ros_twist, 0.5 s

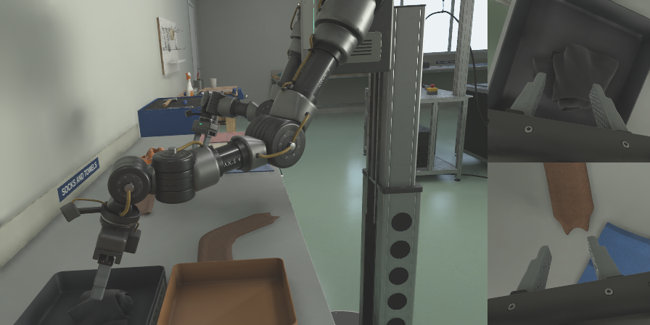R 521 -357 934, 32 28 -91, 67 -74 0, 50. L 619 542 915, 36 6 -93, 15 -99 0, 60. Base. Camera 338 1214 1321, 0 -96 -27, -100 1 -5

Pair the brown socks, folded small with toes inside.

right_twist: {linear: {x: 0.000, y: 0.000, z: 0.000}, angular: {x: 0.00, y: 0.00, z: 0.00}}
right_gripper: {position: 0.050}
left_twist: {linear: {x: 0.001, y: -0.056, z: 0.041}, angular: {x: 0.00, y: -0.03, z: -0.02}}
left_gripper: {position: 0.056}
cmd_vel: {linear: {x: 0.000, y: 0.000}, angular: {z: 0.000}}
